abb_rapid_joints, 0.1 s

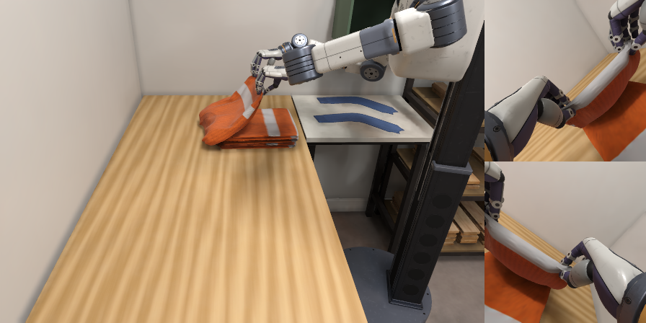R joints 10 26 6 91 70 -48 -42, 615 -308 1032, 44 29 -85, 78 35 52, 1, tips 11 35 124, 22 49 125, 10 54 127, -13 50 123, -27 49 109. L joints 67 -2 -106 87 1 -89 103, 557 -125 1036, 50 3 -87, -87 4 -49, 2, tips 22 -32 124, 22 -51 126, 3 -46 125, -12 -47 122, -28 -49 109. Torso joints 884. Base. Camera 288 1237 1570, 21 -83 -52, -97 -25 1
T_ROB_R: MoveAbsJ [9.9,26.4,5.9,90.7,69.7,-48.0,-42.3], vmax, fine, tool0;
T_ROB_R: g_MoveTo 1.4;
T_ROB_R: Set_thumb [11.4,35.2,123.8];
T_ROB_R: Set_index [21.8,49.2,125.3];
T_ROB_R: Set_middle [9.6,54.0,126.8];
T_ROB_R: Set_ring [-12.9,49.7,122.6];
T_ROB_R: Set_little [-27.5,48.8,109.4];
T_ROB_L: MoveAbsJ [66.9,-1.7,-106.1,87.2,0.6,-88.7,103.3], vmax, fine, tool0;
T_ROB_L: g_MoveTo 1.6;
T_ROB_L: Set_thumb [21.6,-31.7,123.6];
T_ROB_L: Set_index [21.7,-50.6,125.7];
T_ROB_L: Set_middle [2.9,-46.1,125.1];
T_ROB_L: Set_ring [-12.1,-47.1,121.8];
T_ROB_L: Set_little [-28.0,-48.6,109.4];
Set_torso [883.6];
Set_base [0.0,0.0,0.0];

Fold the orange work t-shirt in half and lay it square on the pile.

T_ROB_R: MoveAbsJ [6.8,26.1,7.3,91.0,72.3,-46.8,-45.9], vmax, fine, tool0;
T_ROB_R: g_MoveTo 0.0;
T_ROB_R: Set_thumb [20.9,77.1,100.2];
T_ROB_R: Set_index [17.5,24.6,111.5];
T_ROB_R: Set_middle [5.3,39.5,118.5];
T_ROB_R: Set_ring [-12.3,47.9,121.9];
T_ROB_R: Set_little [-27.9,49.3,109.3];
T_ROB_L: MoveAbsJ [63.2,-1.7,-105.1,87.3,-2.9,-88.8,100.8], vmax, fine, tool0;
T_ROB_L: g_MoveTo 0.0;
T_ROB_L: Set_thumb [20.3,-71.4,102.9];
T_ROB_L: Set_index [17.6,-24.6,112.0];
T_ROB_L: Set_middle [5.0,-35.9,118.9];
T_ROB_L: Set_ring [-12.0,-47.0,121.7];
Set_torso [884.8];
Set_base [-0.1,0.1,0.0];
